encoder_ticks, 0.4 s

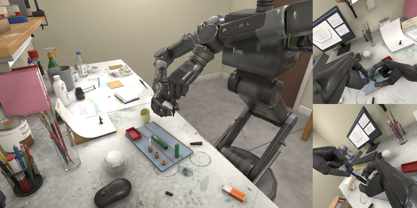R joints 53 44 -71 100 130 -5 13, 507 -5 143, -9 98 -16, 100 9 -1, 23, tips 15 28 124, 23 66 125, 7 66 125, -10 41 66, -22 39 59. L joints 117 24 -111 109 65 -62 100, 507 11 203, 2 -18 -98, -100 -3 -2, 0, tips 15 -36 125, 16 -54 126, 7 -44 67, -10 -42 60, -21 -40 54. Torso joints 248. Base. Camera 898 478 511, -48 -73 -48, -82 57 -4
2646,2545,1243,3186,3530,1991,2196,23,15,28,124,23,66,125,7,66,125,-10,41,66,-22,39,59,3377,2322,782,3289,2784,1339,3188,0,15,-36,125,16,-54,126,7,-44,67,-10,-42,60,-21,-40,54,248,0,0,2048

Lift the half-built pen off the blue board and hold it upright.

2646,2545,1244,3186,3530,1991,2196,13,15,34,124,23,61,125,7,60,125,-10,41,66,-21,39,59,3377,2323,782,3289,2785,1340,3187,0,15,-42,123,17,-48,125,7,-44,67,-10,-42,60,-21,-40,54,248,0,0,2048
